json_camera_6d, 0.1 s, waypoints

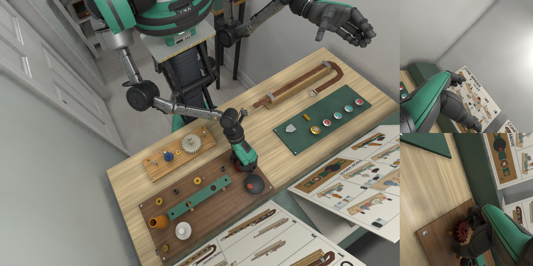R 161 129 756, -15 69 71, 81 49 -31, 42, tips 15 7 125, 15 86 125, 6 44 74, -10 40 66, -22 39 60. L 368 -248 493, -10 93 -36, -99 -4 15, 96, tips 15 12 123, 21 -106 124, 4 -106 125, -13 -107 122, -28 -104 102. Base. Camera 770, -9 -41 -91
{"right": {"position": [0.161, 0.129, 0.756], "rotation": [0.561, -0.530, 0.637, 0.814, 0.493, -0.307], "gripper": 0.042, "thumb": [0.015, 0.007, 0.125], "index": [0.015, 0.086, 0.125], "middle": [0.006, 0.044, 0.074], "ring": [-0.010, 0.040, 0.066], "little": [-0.022, 0.039, 0.060]}, "left": {"position": [0.368, -0.248, 0.493], "rotation": [-0.123, -0.372, -0.920, -0.988, -0.045, 0.150], "gripper": 0.096, "thumb": [0.015, 0.012, 0.123], "index": [0.021, -0.106, 0.124], "middle": [0.004, -0.106, 0.125], "ring": [-0.013, -0.107, 0.122], "little": [-0.028, -0.104, 0.102]}, "base": [0.000, 0.000, 0.000]}

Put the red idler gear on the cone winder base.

{"right": {"position": [0.162, 0.130, 0.759], "rotation": [0.561, -0.529, 0.636, 0.814, 0.492, -0.308], "gripper": 0.035, "thumb": [0.015, 0.012, 0.125], "index": [0.015, 0.079, 0.125], "middle": [0.006, 0.044, 0.074], "ring": [-0.010, 0.040, 0.066], "little": [-0.021, 0.039, 0.059]}, "left": {"position": [0.368, -0.247, 0.492], "rotation": [-0.123, -0.372, -0.920, -0.988, -0.045, 0.151], "gripper": 0.096, "thumb": [0.015, 0.012, 0.123], "index": [0.021, -0.106, 0.124], "middle": [0.004, -0.106, 0.125], "ring": [-0.013, -0.107, 0.122], "little": [-0.028, -0.104, 0.102]}, "base": [0.000, 0.001, 0.000]}
